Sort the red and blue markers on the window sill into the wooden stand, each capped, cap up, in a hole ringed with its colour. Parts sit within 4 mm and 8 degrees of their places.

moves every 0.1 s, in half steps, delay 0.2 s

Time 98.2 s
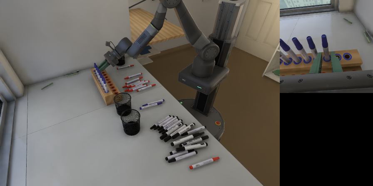C541 R431641476423552464457500590020e539545496

R578496453516514476500
R578502447515512471500
R580504446515512471500
R578506447514510470500
R577508445513508468500
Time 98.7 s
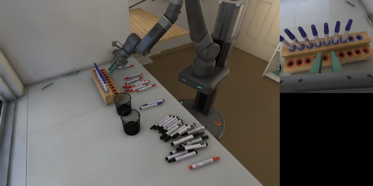C541 R452640463434573481468496595020e557536487

R576510441513508466500
R573510444511508464500
R570510446509506464500
R568512447509504464500
R567512449507502462500
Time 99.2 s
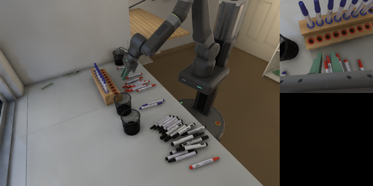C541 R472643448460591495474494596020e564534479

R562512450507502462500
R558514454507502462500
R556514455507502462500
R555514456506500461500
R554516459506498461500
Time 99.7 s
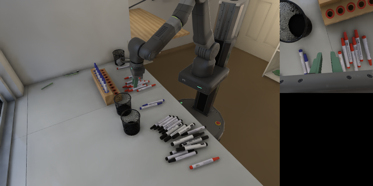C541 R489647434494600503474495597020e561539470

R551518462505496462500
R548518464506496464500
R542518469507496468500
R535520476505496472500
R525520484504498481500
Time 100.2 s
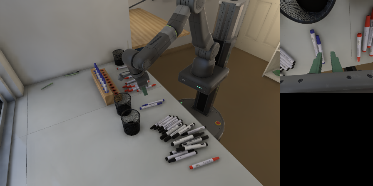C541 R502652424528595510470499595020e554548460

R516518491502498487500
R510512497
R506508500500500497500
hold
hold
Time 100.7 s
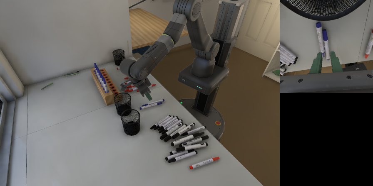C541 R506656421539591513469500595020e551553455

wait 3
R498500501
hold
hold
R501498502
hold
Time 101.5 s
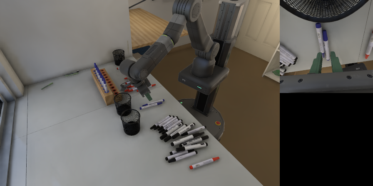C541 R506656421539591513469500595020e550553455

hold
R522502508
R545506517
R563512522500498500500
R573520525
R570528524
R559532521
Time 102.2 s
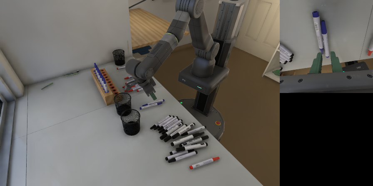C541 R516659425538591513468500595020e557547458

R539534515
R519530507
R508522504
R504512502
R501504502
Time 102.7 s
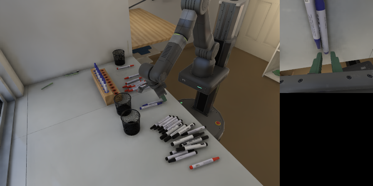C541 R528667429539591513468500595020e559547456

hold
R501500502500500500490
hold
hold
hold
hold
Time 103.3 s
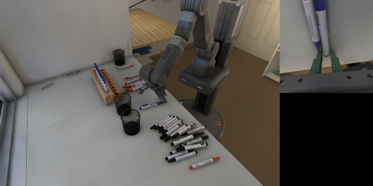C541 R528669429539591513468500595013e559547456

hold
R500498503
R496498511
R496498519
R494498521
R494498518498500501507
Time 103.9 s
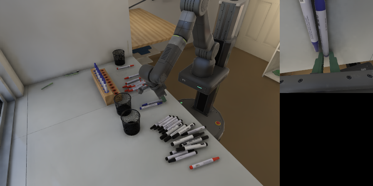C541 R527669431539591513468500595013e558547457

hold
hold
hold
R497500500
R481500496
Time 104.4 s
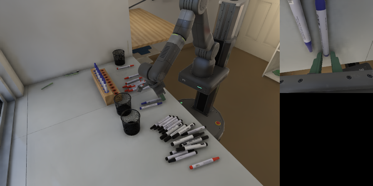C541 R526669433538592513468500595020e558546458

R460498487
R442498481
R435500479
R453500485
R475498492
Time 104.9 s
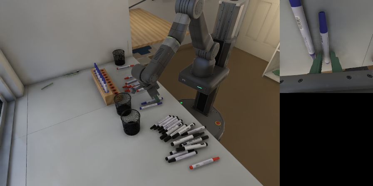C541 R513669428538591513468500595020e551552456

R492498499
hold
hold
R500498500500500500480
hold
hold
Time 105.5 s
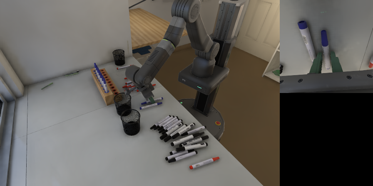C541 R511669428538591513468500595020e549554455

hold
hold
hold
R501482502
R500464503500500503500
R489452512495502512500
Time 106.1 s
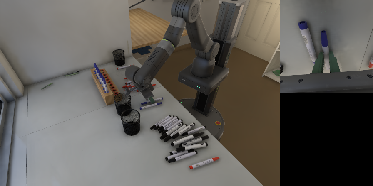C541 R510666428538592513468500595012e550553456

R476448521491504521500
R462450527489504527500
R453456532487504532500
R449460535489506533500
R447464537490506535500
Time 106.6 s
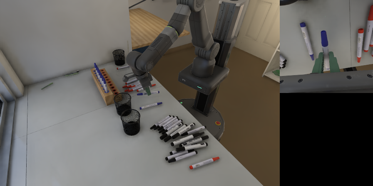C541 R502654433519598504471502596012e557542467

R447466537490504535500
R446468538490504535500
R441470539490504535500
R440470540490504535500
R440470543490504535500
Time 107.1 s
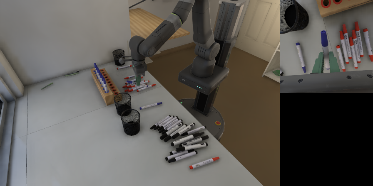C541 R487645444487599494474503597012e564535478

R440472543493502535500
R435474544493500535500
R434474546491500536500
R431476548491500536500
R428476548493500535500
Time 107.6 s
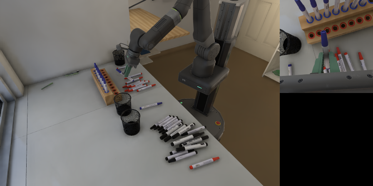C541 R467637457452587485475503597012e566532485

R425478548493500535500
R424480549493498535500
R421482552493496535500
R416484553491496536500
R415488554491494536500
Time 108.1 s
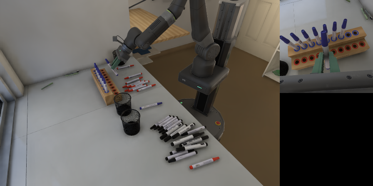C541 R447633469430568479473501596012e559534490

R415490554492492533500
R423496545493492529500
R435502531494494524500
R456510516496496517500
R474514504
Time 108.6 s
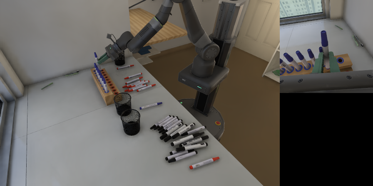C541 R425631481415544470466499594012e542543496

R489510499500498503500
R500508500
hold
hold
hold
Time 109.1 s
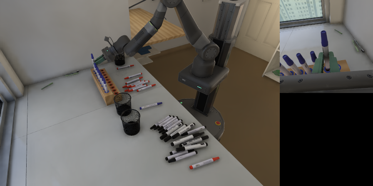C541 R421635482414541468464499593012e537547497

hold
hold
hold
R504498499
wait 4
R500500500
R500502500
R503506500
R503508500
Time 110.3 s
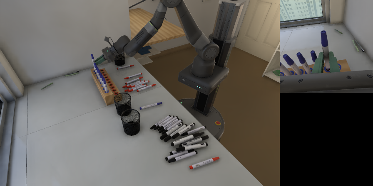C541 R421635482414541468464499593012e537547496

R503508500
R503508500
R503508500
R503510500
R503510500
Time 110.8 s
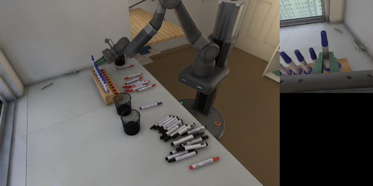C541 R421638482414541468464499593012e535549496

R503510500
R503508500
R503508500
R503508500
R502508499
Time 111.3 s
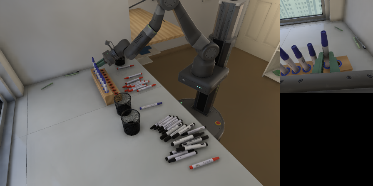C541 R421641482414541468465499593012e533550496

R502508499
R503510500
R503510500
R503510500
R503508500
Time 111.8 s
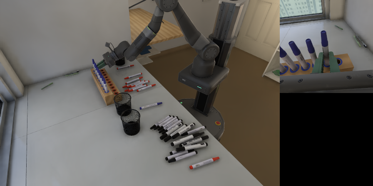C541 R421644482414541468465499593012e532552495

R503504500
R503500500
hold
hold
R503498500498500501510
R503498500498500501508
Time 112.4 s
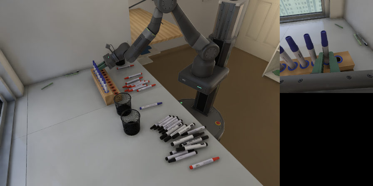C541 R421646482414541468464499593012e531553495

hold
hold
hold
hold
hold
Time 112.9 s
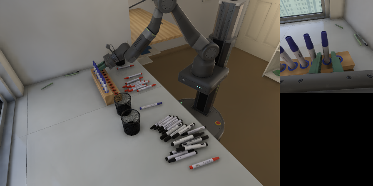C541 R421646482414540468464499593020e531553495

hold
hold
R515486503
R531476505503500500500
R548474498513492497500
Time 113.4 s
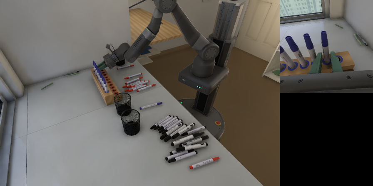C541 R421646482414540468464499593020e532552495

R559480486525484495500
R564486477531478497500
R567494467536474496508
R564498464539472496500
R561498464540470498500
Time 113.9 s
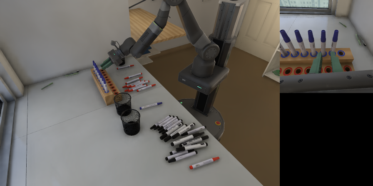C541 R438641478421551466450479584020e544542495

R558500464538470499500
R558502464538470499500
R558502464537468500500
R557502465535468502500
R555504466537468503500
